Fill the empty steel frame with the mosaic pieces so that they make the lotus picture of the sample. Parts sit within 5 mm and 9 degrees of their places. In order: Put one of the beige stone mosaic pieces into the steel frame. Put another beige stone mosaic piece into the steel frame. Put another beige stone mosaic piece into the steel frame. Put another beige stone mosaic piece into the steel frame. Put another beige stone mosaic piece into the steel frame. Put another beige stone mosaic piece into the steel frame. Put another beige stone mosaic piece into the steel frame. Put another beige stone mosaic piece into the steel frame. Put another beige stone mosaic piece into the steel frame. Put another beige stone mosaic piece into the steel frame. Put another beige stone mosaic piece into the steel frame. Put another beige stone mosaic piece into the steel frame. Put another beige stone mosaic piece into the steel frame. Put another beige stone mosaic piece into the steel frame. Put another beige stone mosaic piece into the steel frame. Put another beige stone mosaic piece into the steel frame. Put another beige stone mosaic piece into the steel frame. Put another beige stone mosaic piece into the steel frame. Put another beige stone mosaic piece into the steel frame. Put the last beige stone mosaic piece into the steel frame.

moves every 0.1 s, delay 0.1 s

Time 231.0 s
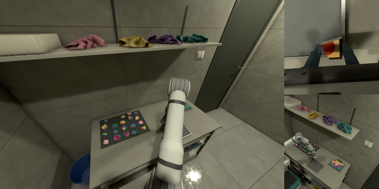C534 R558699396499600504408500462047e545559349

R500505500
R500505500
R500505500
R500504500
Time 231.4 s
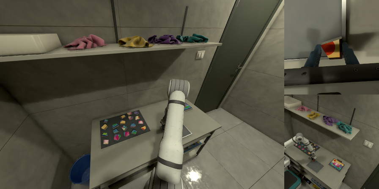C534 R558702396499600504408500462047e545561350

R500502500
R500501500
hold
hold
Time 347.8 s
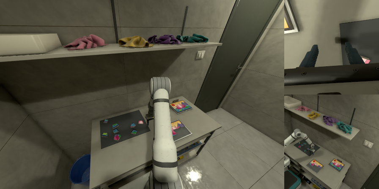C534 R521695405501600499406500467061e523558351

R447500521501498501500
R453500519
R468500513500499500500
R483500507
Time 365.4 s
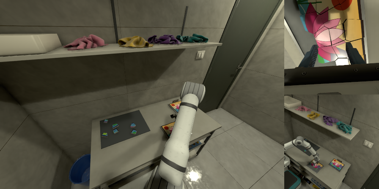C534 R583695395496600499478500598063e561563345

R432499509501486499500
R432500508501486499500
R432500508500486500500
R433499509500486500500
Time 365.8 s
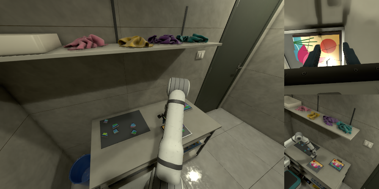C534 R554695398499600500458500591050e544558348

R433500509501486500500
R433500509501486499500
R433500509501485499500
R433500509501485500500
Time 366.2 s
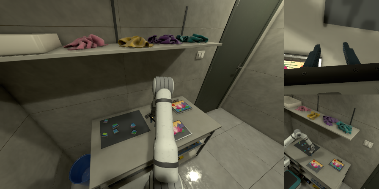C534 R525695402500600500440500580050e526557351

R432499509501486500500
R432499509500486500500
R433500509501486500500
R433500509501486500500
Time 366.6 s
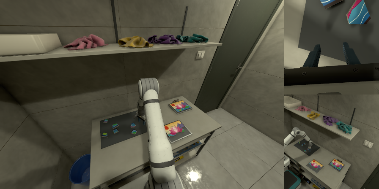C534 R496695406501600501424500565050e509560351

R433499508501486500500
R432499509501486500500
R433500509501486500500
R433500509501486500500
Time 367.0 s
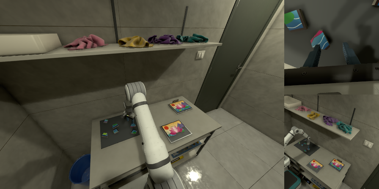C534 R468695410501600503412500548050e492565351

R433499509501486500500
R432499509501486500500
R433500509502485500500
R433500509502485500500
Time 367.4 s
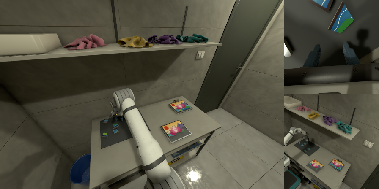C534 R439695414502600504404500528050e477575350

R433500508501486500500
R437500508501487501500
R445501507501489501500
R463500505501492501500
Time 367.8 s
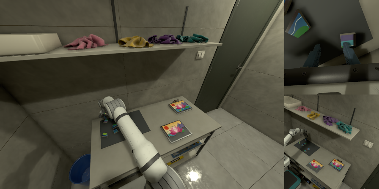C534 R411695418501600506400500508050e463591349

R480500503501496501500
R493499501
R498499501
hold
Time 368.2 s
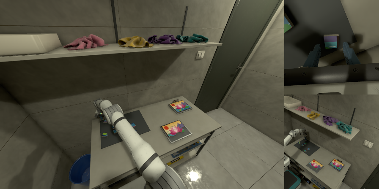C534 R403695419500600507400500503050e459602348

hold
hold
hold
R500504500
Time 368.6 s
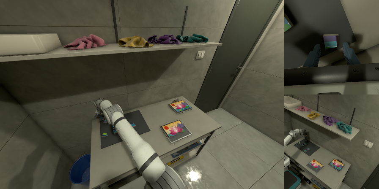C534 R403695419500600507400500503050e459602348

R500508501
R500513501
R500516501
R500514501
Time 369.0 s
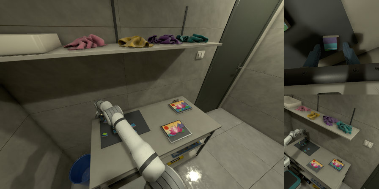C534 R403699419500600507400500503050e458605349

R500510501
R500505501
R500503500
hold
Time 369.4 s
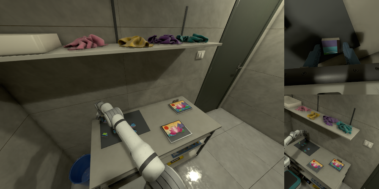C534 R403703420500600507400499503050e458609349

hold
R501499500500500499485
hold
R500500500
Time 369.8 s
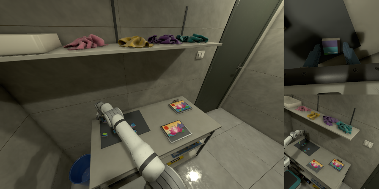C534 R403703420501600507400500503050e458609349

hold
hold
hold
R500500500500500501495
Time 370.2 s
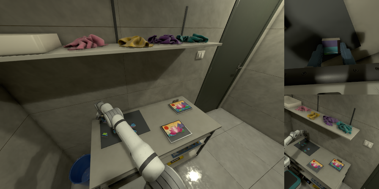C534 R403703420501600507400500503038e458610349

hold
hold
R500497500
R501492499
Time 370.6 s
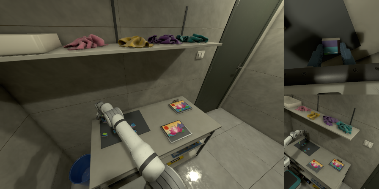C534 R403703420500600507400500503038e458609349

R507484499500502500500
R516479498500506500500
R534481496500513500500
R550488494500519500500
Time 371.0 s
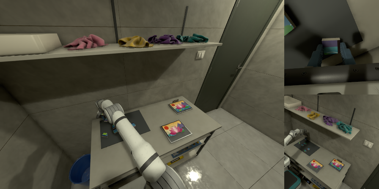C534 R408697419500600507400499509038e460601349

R562494493500523500500
R566498493500525499500
R568500492499526499500
R569500492499526499500
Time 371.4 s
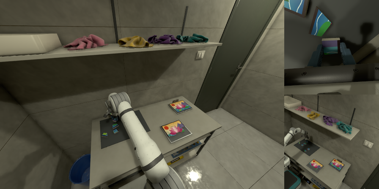C534 R434695416503600507409499542038e471581349

R569500492500526500500
R568500492500526500500
R567500491500526500500
R567500492500526499500
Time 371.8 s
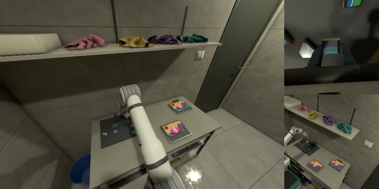C534 R464695413504600505432499574038e485569351

R568500492499526499500
R568500492499526500500
R568500492500526500500
R568499492500525499500
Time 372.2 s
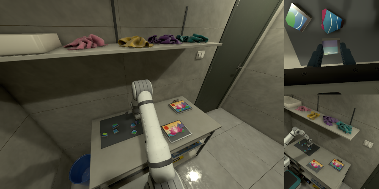C534 R492695409506600502466500594038e500563352

R567499492500525499500
R567499492500526500500
R568500492500526500500
R568500492500526499500
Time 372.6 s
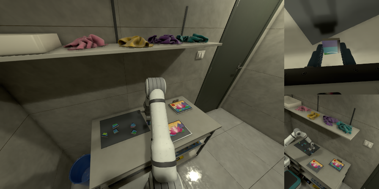C534 R521695405506600500503500600038e517559352

R567500492500526499500
R567499492500525499500
R567499492500525500500
R567500492500526500500
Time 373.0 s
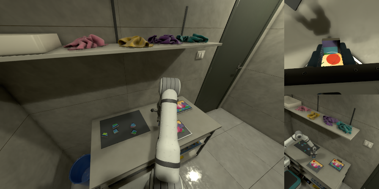C534 R550695402506600498540500592038e534559351

R567500492500526499500
R568500493500525499500
R567500492500525499500
R566502492500526500500
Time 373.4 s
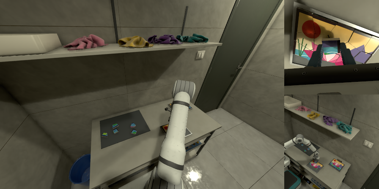C534 R579695398505600495572500570038e552562348

R562506493500524500500
R555508494500521499500
R537507495500514499500
R519504497500507499500
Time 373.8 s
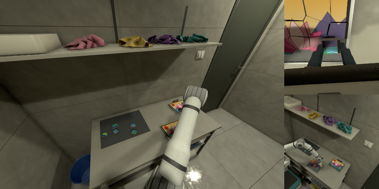C534 R604698395503600494591500542038e567569346

R507501499500503499500
R502500501500501500500
hold
hold
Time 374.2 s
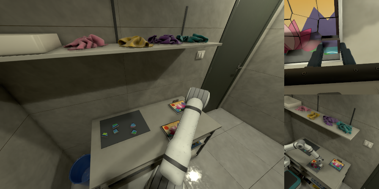C534 R607698395503600494593500538038e570571345

hold
R499501500
R499502500500499500500
R500504500
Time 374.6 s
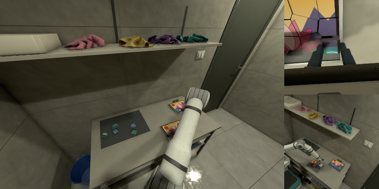C534 R607699395503600494592500538038e570571346

R500505500
R500505500
R499504501
R499503501
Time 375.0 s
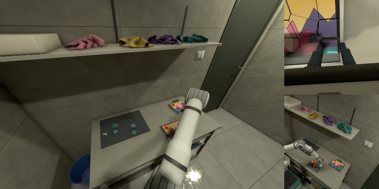C534 R607701395503600494592500539038e570572346

R499502501
R500501500
R500501500
hold
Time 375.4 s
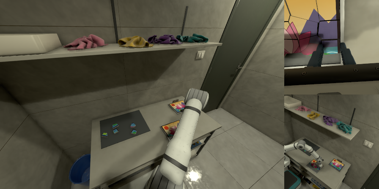C534 R606702395503600494592500539038e570573347

hold
hold
R500500500500500500510
R500500500500500500507
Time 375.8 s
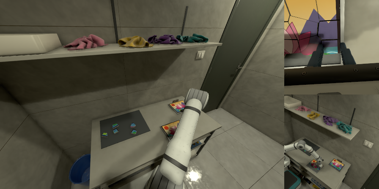C534 R606702395503600494592500539038e570573347

hold
hold
hold
hold
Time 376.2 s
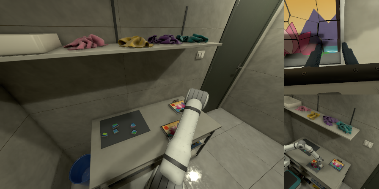C534 R606702395503600494592500539045e570574347

hold
hold
R500497500
R498493500500499500500
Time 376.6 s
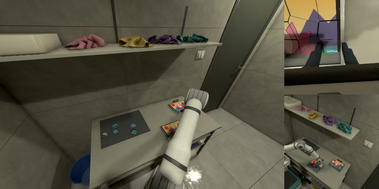C534 R606702395503600494592500539045e570574347

R488487499500496500500
R475484499500492500500
R459485499501487500500
R446491498501483500504
